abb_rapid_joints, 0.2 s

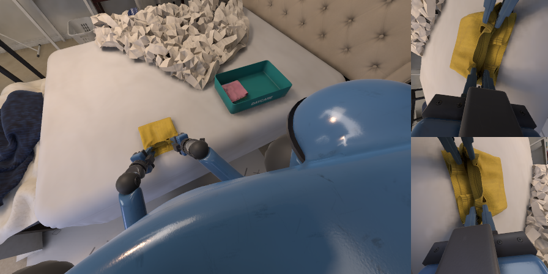R joints -28 -16 131 -2 -63 -67, 449 -29 43, 72 34 -61, 66 -7 74, 16. L joints -12 -21 135 13 -63 -84, 446 96 43, 71 -34 -61, -67 -7 -74, 16. Torso joints 457. Base. Camera 88 -29 680, 42 -22 -88, -45 -89 0
T_ROB_R: MoveAbsJ [-28.1,-16.4,131.4,-2.5,-62.6,-67.0], vmax, fine, tool0;
T_ROB_R: g_MoveTo 15.6;
T_ROB_L: MoveAbsJ [-11.6,-20.8,134.7,12.6,-63.0,-83.8], vmax, fine, tool0;
T_ROB_L: g_MoveTo 16.1;
Set_torso [456.9];
Set_base [0.0,0.0,0.0];

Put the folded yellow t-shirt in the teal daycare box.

T_ROB_R: MoveAbsJ [-28.7,-17.5,132.4,-2.7,-62.9,-66.3], vmax, fine, tool0;
T_ROB_L: MoveAbsJ [-12.1,-21.6,135.6,12.0,-63.4,-83.3], vmax, fine, tool0;
